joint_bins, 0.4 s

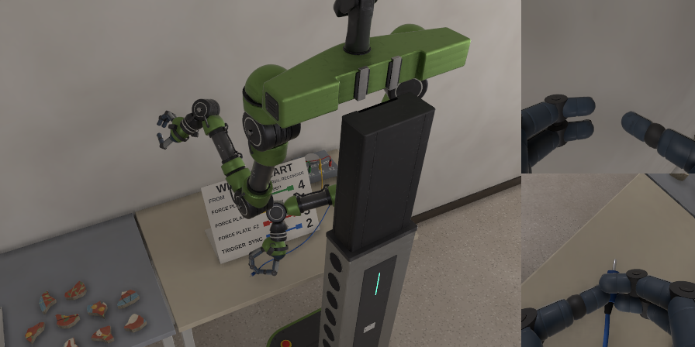R joints -68 2 74 38 -78 4, 154 259 46, -7 73 -68, 76 48 43, 0, tips 0 -7 128, 12 2 128, -12 12 132. L joints 5 12 120 -42 -101 -27, 622 389 432, 83 43 -35, -55 55 -63, 22, tips 0 20 129, 12 -19 131, -12 -19 130. Torso joints 755. Base. Camera -890 757 1487, 68 -35 -65, -48 -88 -3

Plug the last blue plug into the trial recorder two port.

141 99 169 144 110 165 0 128 128 128 128 128 128 128 128 128 128 128 128 128 128 128 45 128 128 128 128 128 128 128 128 128 128 128 128 128
